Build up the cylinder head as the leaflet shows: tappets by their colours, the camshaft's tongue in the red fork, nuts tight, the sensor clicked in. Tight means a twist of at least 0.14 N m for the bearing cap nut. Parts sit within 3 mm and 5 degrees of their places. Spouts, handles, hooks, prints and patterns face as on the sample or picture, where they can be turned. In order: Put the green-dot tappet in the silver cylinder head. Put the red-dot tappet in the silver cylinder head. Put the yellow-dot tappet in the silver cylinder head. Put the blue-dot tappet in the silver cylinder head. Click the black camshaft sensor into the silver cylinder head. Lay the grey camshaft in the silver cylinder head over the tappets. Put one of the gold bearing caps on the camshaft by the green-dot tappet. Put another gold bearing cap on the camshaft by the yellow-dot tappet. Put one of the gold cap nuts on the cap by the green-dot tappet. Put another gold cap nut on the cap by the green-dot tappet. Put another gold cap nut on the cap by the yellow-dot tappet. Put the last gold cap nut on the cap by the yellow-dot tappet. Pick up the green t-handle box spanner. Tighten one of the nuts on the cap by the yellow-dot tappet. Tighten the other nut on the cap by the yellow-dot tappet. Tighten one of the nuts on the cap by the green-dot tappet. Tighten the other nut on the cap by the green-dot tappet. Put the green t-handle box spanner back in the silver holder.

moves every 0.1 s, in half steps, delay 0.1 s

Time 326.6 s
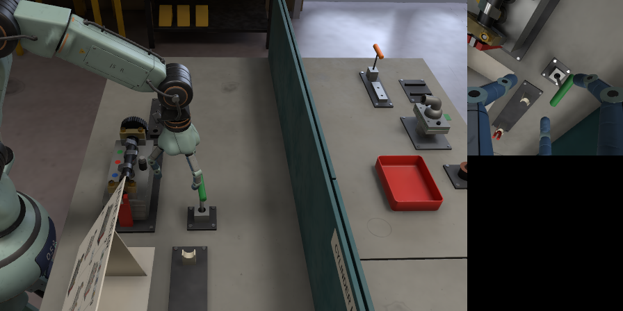C542 R473691449501600500598499518095t500445647i548528647m452528647e396589438

R487498498
hold
hold
hold
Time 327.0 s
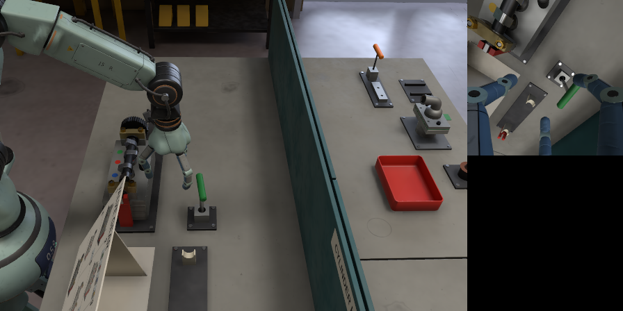C542 R469690448500600500598500518095t500445647i548528647m452528647e393588437

hold
hold
hold
hold
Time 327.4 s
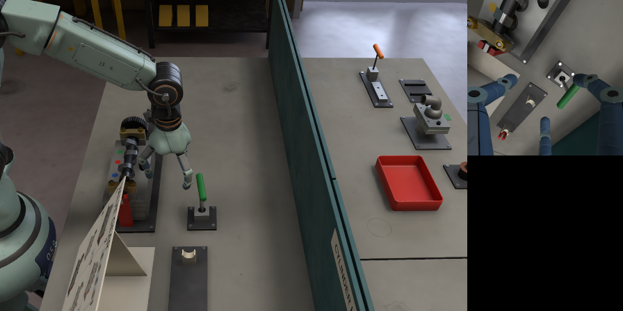C542 R469690448500600500598500518095t500445647i548528647m452528647e393588437

hold
hold
hold
hold
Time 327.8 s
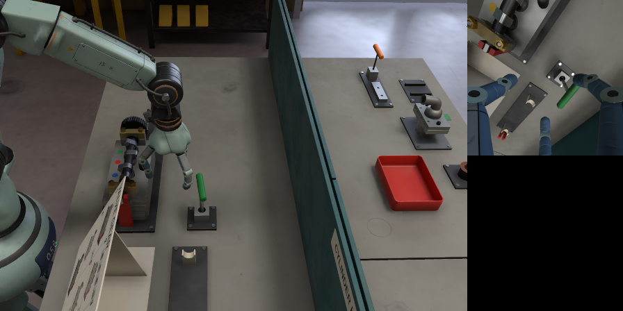C542 R469690448500600500598500518095t500445647i548528647m452528647e393588437

done
